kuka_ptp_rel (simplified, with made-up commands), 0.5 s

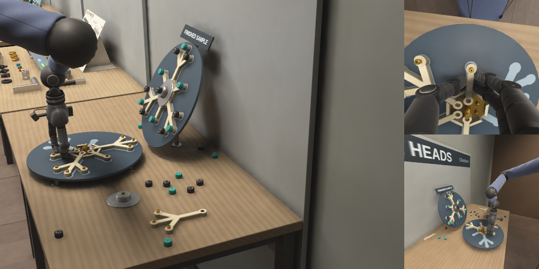R joints 48 68 -78 125 -72 -28 78, 475 -373 58, 2 4 -100, 47 88 5, 13, tips 0 -22 176, 15 14 178, -15 14 178. Torso joints 897. Base. Camera -594 -1781 822, 73 56 -39, 60 -80 -2

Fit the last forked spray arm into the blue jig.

PTP_REL {A1 0.60, A2 0.32, A3 0.38, A4 0.83, A5 -1.00, A6 0.56, A7 0.87}
GRIP(31.2)
SET_thumb({thumb_x 0.0, thumb_y -5.4, thumb_z 0.3})
SET_index({index_x 0.0, index_y 10.5, index_z 0.3})
SET_middle({middle_x 0.0, middle_y 12.0, middle_z 0.3})
